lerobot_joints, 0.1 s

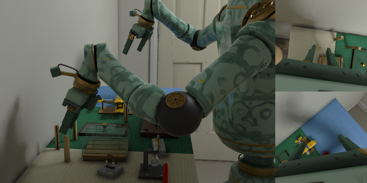R joints 36 64 -6 124 110 -138 -72, 452 -427 235, 41 -20 -89, -44 -90 -1, 110. L joints 57 33 -48 100 77 -110 -105, 577 197 105, 42 -4 -91, -11 -99 -1, 36. Torso joints 320. Base. Camera 324 1059 429, 7 -97 -25, -100 -7 1
{"right_j1.pos": 35.9, "right_j2.pos": 64.5, "right_j3.pos": -6.5, "right_j4.pos": 124.1, "right_j5.pos": 109.9, "right_j6.pos": -138.2, "right_j7.pos": -72.1, "right_grip.pos": 100, "left_j1.pos": 56.6, "left_j2.pos": 33.5, "left_j3.pos": -48.0, "left_j4.pos": 100.0, "left_j5.pos": 76.7, "left_j6.pos": -109.8, "left_j7.pos": -105.4, "left_grip.pos": 33, "t1.pos": 319.8, "forward.pos": 0.0, "left.pos": 0.0, "turn_left.pos": 0.0}

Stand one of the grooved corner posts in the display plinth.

{"right_j1.pos": 35.9, "right_j2.pos": 64.5, "right_j3.pos": -6.5, "right_j4.pos": 124.1, "right_j5.pos": 109.9, "right_j6.pos": -138.2, "right_j7.pos": -72.1, "right_grip.pos": 100, "left_j1.pos": 56.2, "left_j2.pos": 33.5, "left_j3.pos": -48.1, "left_j4.pos": 99.8, "left_j5.pos": 76.0, "left_j6.pos": -109.1, "left_j7.pos": -105.9, "left_grip.pos": 33, "t1.pos": 319.8, "forward.pos": 0.1, "left.pos": 0.0, "turn_left.pos": 0.0}
